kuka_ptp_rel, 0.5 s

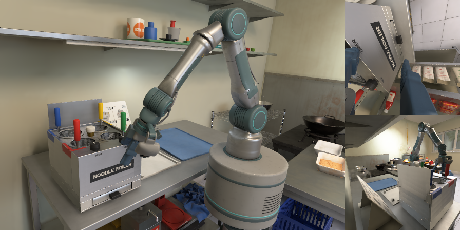R joints -92 22 118 138 -25 -128, 80 548 215, 27 35 -90, -94 28 -18, 89. Torso joints 196. Base. Camera -629 805 602, 82 -51 -27, -51 -86 6

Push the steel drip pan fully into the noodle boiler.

PTP_REL {A1 0.12, A2 -8.99, A3 1.88, A4 -1.75, A5 1.40, A6 11.19}
GRIP(90.0)
SET_base({forward 0.6, left -0.1, turn_left -0.10})
